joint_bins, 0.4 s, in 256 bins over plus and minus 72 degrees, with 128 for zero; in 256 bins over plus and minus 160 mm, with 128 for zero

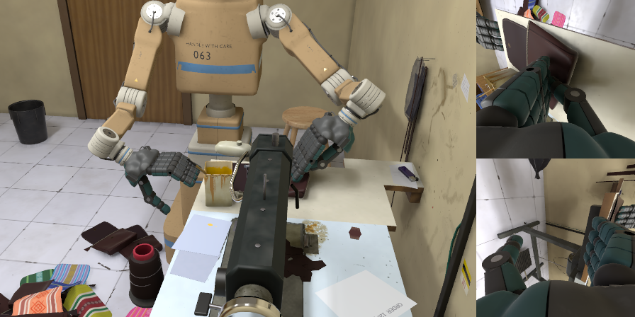R joints 43 12 58 67 -88 -83, 632 -34 690, 0 82 -58, 0 58 82, 140, tips 0 -84 180, 43 81 183, 14 81 183, -14 81 183, -43 81 183. L joints 41 45 68 77 -99 -71, 633 351 801, 15 -58 -80, -19 78 -60, 0, tips 0 -10 182, 43 -22 197, 14 -22 197, -14 -22 197, -43 -22 197. Torso joints 362. Camera 1755 302 1419, -88 -11 -47, -13 99 0

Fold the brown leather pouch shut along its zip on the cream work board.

128 128 128 128 128 128 228 128 128 128 128 128 128 128 128 128 128 128 128 128 128 128 127 127 127 127 129 126 0 128 119 124 128 128 128 128 127 128 128 127 128 128 128 128 128
